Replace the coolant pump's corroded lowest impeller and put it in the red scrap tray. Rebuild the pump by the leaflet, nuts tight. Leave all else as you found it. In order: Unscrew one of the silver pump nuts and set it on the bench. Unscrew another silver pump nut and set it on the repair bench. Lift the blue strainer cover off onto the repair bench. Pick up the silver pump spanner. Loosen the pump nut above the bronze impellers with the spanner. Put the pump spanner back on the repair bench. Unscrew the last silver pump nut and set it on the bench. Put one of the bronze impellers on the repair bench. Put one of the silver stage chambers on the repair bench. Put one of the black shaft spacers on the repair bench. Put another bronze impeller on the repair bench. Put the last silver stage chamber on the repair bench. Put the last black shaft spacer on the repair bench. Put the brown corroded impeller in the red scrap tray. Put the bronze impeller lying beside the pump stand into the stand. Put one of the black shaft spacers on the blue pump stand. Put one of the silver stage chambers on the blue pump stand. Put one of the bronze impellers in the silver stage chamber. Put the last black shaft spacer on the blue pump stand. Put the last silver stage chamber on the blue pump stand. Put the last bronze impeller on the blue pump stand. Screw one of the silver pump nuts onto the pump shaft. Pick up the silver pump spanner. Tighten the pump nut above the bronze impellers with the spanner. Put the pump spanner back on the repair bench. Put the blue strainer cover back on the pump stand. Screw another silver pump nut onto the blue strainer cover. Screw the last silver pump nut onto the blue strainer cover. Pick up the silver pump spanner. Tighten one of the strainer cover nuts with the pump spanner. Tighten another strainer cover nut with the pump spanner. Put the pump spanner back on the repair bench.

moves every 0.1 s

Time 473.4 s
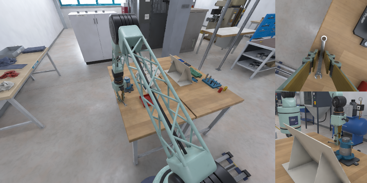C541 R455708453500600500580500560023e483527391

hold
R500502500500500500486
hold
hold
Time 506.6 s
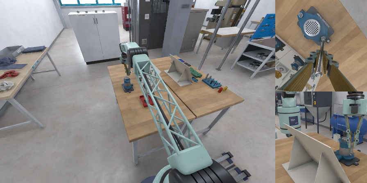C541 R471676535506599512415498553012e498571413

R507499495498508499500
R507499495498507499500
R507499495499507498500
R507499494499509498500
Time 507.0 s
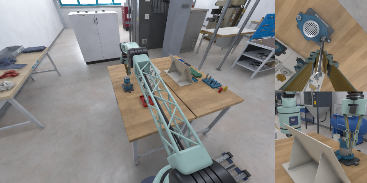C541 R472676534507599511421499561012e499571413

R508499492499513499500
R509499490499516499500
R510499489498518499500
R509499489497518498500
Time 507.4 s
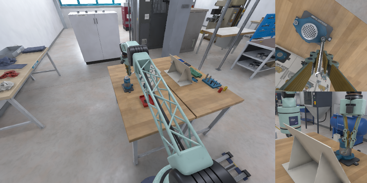C541 R474676532509599510435498576012e499567412

R508499489497516498500
R506499490498513499500
R506499490498511499500
R505499491498510499500
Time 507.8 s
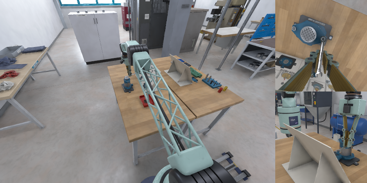C541 R475676530510599508450498586012e499566412

R505499490498510499500
R505499490498510499500
R504499492497507499500
hold
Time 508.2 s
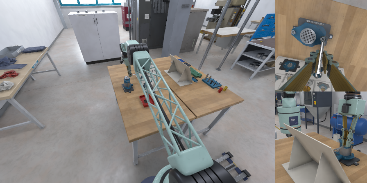C541 R476676528511599507459498591012e499566412

hold
R503500492499504499500
R503500491499506499500
R503499491498507499500
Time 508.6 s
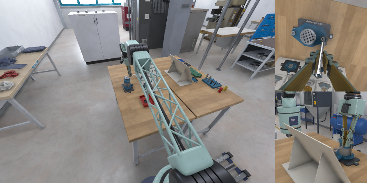C541 R476676528511599507462498593012e499565411

R503499491497506499500
hold
R503499491498505499500
hold
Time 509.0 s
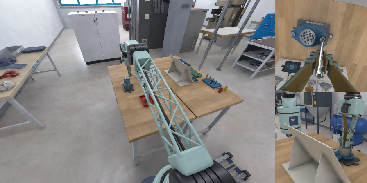C541 R476676528511599507464498593013e499565411

R503500491497504499500
hold
hold
R501499497497496499500
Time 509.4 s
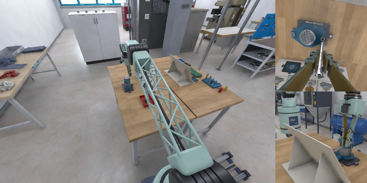C541 R476676528511599507465498594013e499565411

R499499503497490499500
R498500504499492499500
R499500502
R500497500
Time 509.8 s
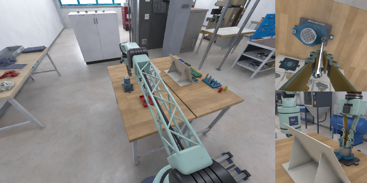C541 R476676529512599505456500590012e498571413

R500495500
R500494500
R500494501
R500488501499500501500
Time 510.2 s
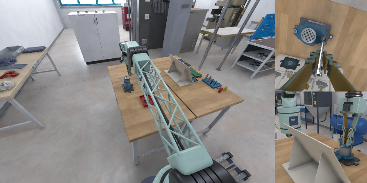C541 R476674529512599506456500590012e498569412

R500481499498500502500
R499479493498503503500
R497483487498507503500
R494488476498513503500
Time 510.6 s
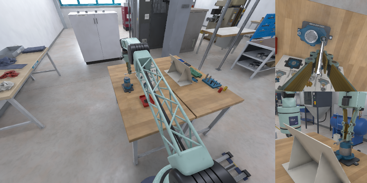C541 R475666527508600504461500592012e500562411

R490491466499518503500
R488493457499522502500
R487494452499525503500
R487498449498527503500
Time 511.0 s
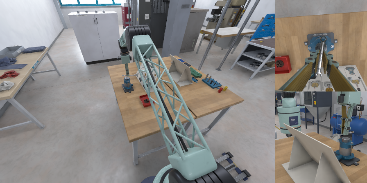C541 R470664509505600502492498600012e499537402

R487499448497527504500
R486502449498527503500
R486505449498527502500
R486508449498527502500
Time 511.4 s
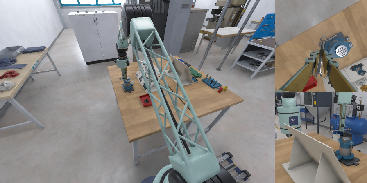C541 R464665486501600502534498594012e497517391

R486511450497526501500
R487517453497525500500
R487523455497524500500
R488530460498521500500
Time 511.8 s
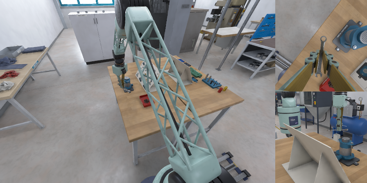C541 R458672465500600501567500574012e492509383

R490538466498518500500
R493546476499513500500
R496549487499507500500
R498548494500503501500
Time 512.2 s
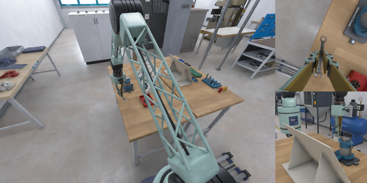C541 R455691454501600499581500558012e486516386

R499545499500501501500
R500534499
R500522500
R500511499
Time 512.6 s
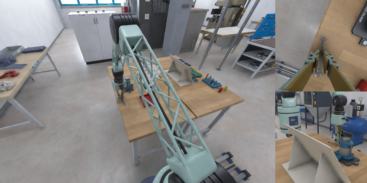C541 R455707454500600498582501558012e483527391

hold
hold
R500501500501500500511
hold
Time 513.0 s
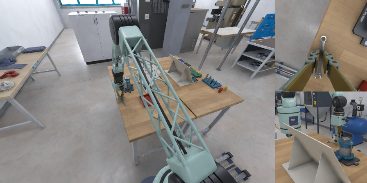C541 R455708453500600499582500558012e483527391

hold
R500501500500500501500
hold
R500496500
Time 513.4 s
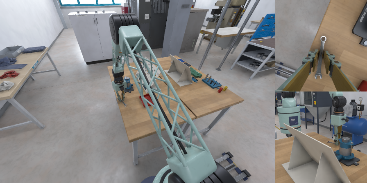C541 R455708454500600500582500558023e483527391

R500486500
R500471499
R500459498500500500540
R499453497500500500540
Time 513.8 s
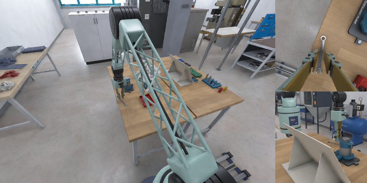C541 R455696453499600500582500558024e485519387

R499451494499500499540
R499451493499500499535
R498451492
R498452492
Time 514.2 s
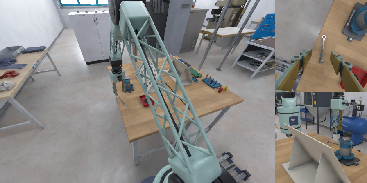C541 R454675450499600501582500558070e488503377

R498455493
R499463494
R499474496
R500486498
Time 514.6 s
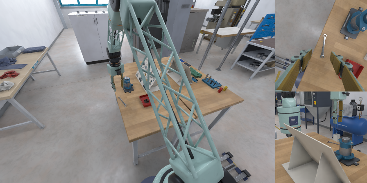C541 R453659447500600501582500558070e491493369

hold
hold
R500501500499500500500
hold
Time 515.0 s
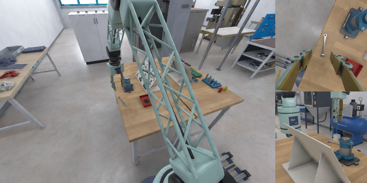C541 R454657447500600500582500558070e491493369

hold
hold
hold
hold
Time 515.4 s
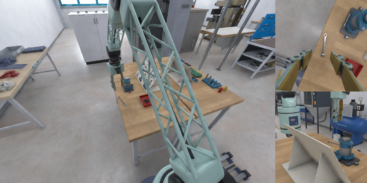C541 R454657447500600500582500558070e491493369

hold
hold
hold
hold
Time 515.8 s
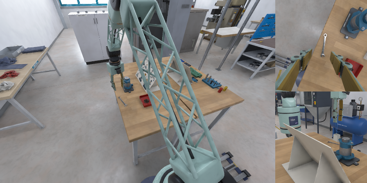C541 R454657447500600500582500558070e491493369

done
